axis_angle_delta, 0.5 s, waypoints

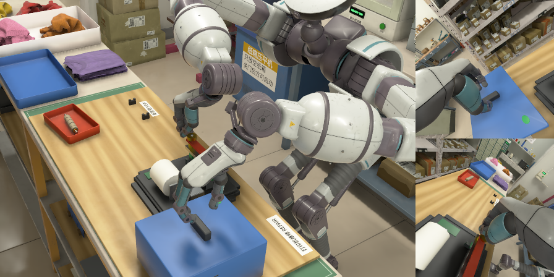R 678 64 987, 0 0 -100, 7 -100 0, 0, tips 34 63 146, 29 72 155, 5 70 154. L 846 402 1047, 0 0 -100, -100 5 0, 42, tips 21 -26 153, 30 -89 154, 6 -89 154. Base. Camera 1303 1100 1815, -46 -68 -57, -84 54 3

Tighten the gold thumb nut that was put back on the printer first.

right position: -0.3 0.7 0.0; rotation: -0.06 0.05 1.00 8.0; gripper: 2.9; thumb: -1.2 -3.4 0.7; index: 0.0 1.6 0.1; middle: 0.0 1.4 0.0
left position: 0.0 0.1 -0.1; rotation: -0.99 0.10 0.02 0.1; gripper: 4.3; thumb: 0.1 0.0 0.0; index: 0.0 0.0 0.0; middle: 0.0 0.0 0.0
base: 0.0 0.0 0.0
